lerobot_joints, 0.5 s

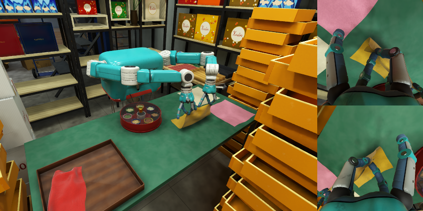R joints 106 11 -80 54 -90 83 60, 555 59 113, 22 0 -98, -97 -9 -22, 0, tips 0 -9 122, 76 0 121, 0 3 118, -76 0 121. L joints 87 60 -70 92 -88 89 51, 538 259 112, 10 0 -100, 100 0 10, 0, tips 0 22 122, 75 0 122, 0 13 118, -83 0 119. Torso joints 322. Base. Camera 1097 -560 648, -68 52 -52, 59 81 4
{"right_j1.pos": 106.0, "right_j2.pos": 10.9, "right_j3.pos": -79.7, "right_j4.pos": 54.4, "right_j5.pos": -89.9, "right_j6.pos": 83.1, "right_j7.pos": 60.2, "right_grip.pos": 0, "right_thumb_x.pos": 0.0, "right_thumb_y.pos": -8.7, "right_thumb_z.pos": 121.9, "right_index_x.pos": 75.8, "right_index_y.pos": 0.0, "right_index_z.pos": 121.5, "right_middle_x.pos": 0.0, "right_middle_y.pos": 3.4, "right_middle_z.pos": 118.2, "right_ring_x.pos": -76.2, "right_ring_y.pos": 0.0, "right_ring_z.pos": 121.5, "left_j1.pos": 87.3, "left_j2.pos": 60.1, "left_j3.pos": -69.7, "left_j4.pos": 91.8, "left_j5.pos": -88.3, "left_j6.pos": 88.9, "left_j7.pos": 50.6, "left_grip.pos": 0, "left_thumb_x.pos": 0.0, "left_thumb_y.pos": 22.4, "left_thumb_z.pos": 121.7, "left_index_x.pos": 75.1, "left_index_y.pos": 0.0, "left_index_z.pos": 122.2, "left_middle_x.pos": 0.0, "left_middle_y.pos": 13.3, "left_middle_z.pos": 118.3, "left_ring_x.pos": -83.5, "left_ring_y.pos": 0.0, "left_ring_z.pos": 118.5, "t1.pos": 322.4, "forward.pos": 0.0, "left.pos": 0.0, "turn_left.pos": 0.0}

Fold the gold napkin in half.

{"right_j1.pos": 103.4, "right_j2.pos": 7.4, "right_j3.pos": -82.1, "right_j4.pos": 47.3, "right_j5.pos": -93.4, "right_j6.pos": 77.8, "right_j7.pos": 56.4, "right_grip.pos": 0, "right_thumb_x.pos": 0.0, "right_thumb_y.pos": 14.7, "right_thumb_z.pos": 104.4, "right_index_x.pos": 75.5, "right_index_y.pos": 0.0, "right_index_z.pos": 121.6, "right_middle_x.pos": 0.0, "right_middle_y.pos": -22.5, "right_middle_z.pos": 96.1, "right_ring_x.pos": -75.9, "right_ring_y.pos": 0.0, "right_ring_z.pos": 121.6, "left_j1.pos": 85.1, "left_j2.pos": 56.0, "left_j3.pos": -71.2, "left_j4.pos": 85.2, "left_j5.pos": -92.4, "left_j6.pos": 84.7, "left_j7.pos": 47.0, "left_grip.pos": 0, "left_thumb_x.pos": 0.0, "left_thumb_y.pos": -1.6, "left_thumb_z.pos": 108.4, "left_index_x.pos": 75.6, "left_index_y.pos": 0.0, "left_index_z.pos": 121.8, "left_middle_x.pos": 0.0, "left_middle_y.pos": 39.9, "left_middle_z.pos": 89.6, "left_ring_x.pos": -84.5, "left_ring_y.pos": 0.0, "left_ring_z.pos": 118.2, "t1.pos": 322.4, "forward.pos": 0.2, "left.pos": 0.0, "turn_left.pos": 0.0}
